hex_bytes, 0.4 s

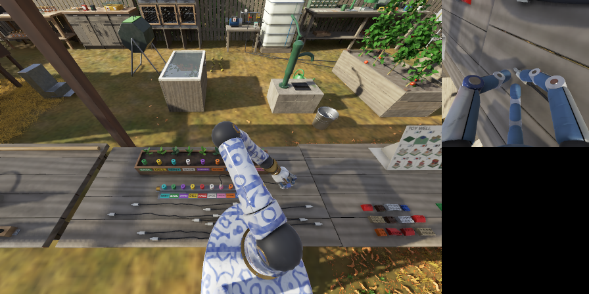R 393 787 371, 70 71 -12, -69 71 12, 17, tips 0 -17 147, 14 8 147, -14 8 147. Base. Head 0 51. Camera 826, 0 78 63, 100 0 0

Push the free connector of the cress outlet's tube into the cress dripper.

7F988A8E080380E807E0E800800800800800800800800800800800800800800
